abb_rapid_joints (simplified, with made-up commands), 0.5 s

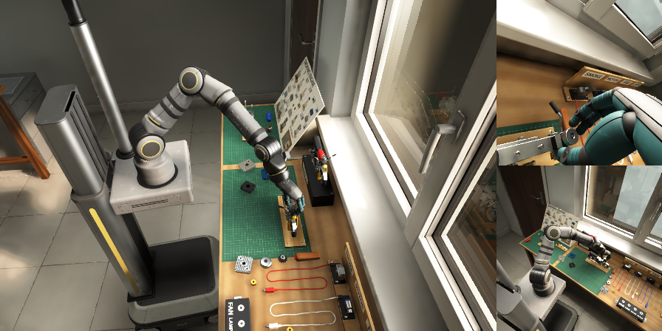R joints -17 44 -57 100 37 24 8, 497 -269 139, -1 2 -100, 51 -86 -2, 26, tips 13 20 104, 20 58 105, 6 58 105. Torso joints 527. Base. Camera 265 -955 998, 10 72 -68, 98 -18 -5
MoveAbsJ [-17.1,44.2,-57.0,100.2,37.0,24.4,8.3], v10, fine, tool0;
g_MoveTo 25.5;
Set_thumb [12.6,20.0,104.4];
Set_index [20.0,57.9,104.9];
Set_middle [5.8,58.3,105.5];
Set_torso [527.2];
Set_base [0.0,0.0,0.0];

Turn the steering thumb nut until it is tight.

MoveAbsJ [34.9,32.2,-6.6,94.5,50.8,33.7,-77.2], v500, fine, tool0;
g_MoveTo 25.0;
Set_thumb [12.7,20.1,104.5];
Set_index [19.9,57.2,104.9];
Set_middle [5.8,58.0,105.0];
Set_base [-0.1,-0.1,0.0];
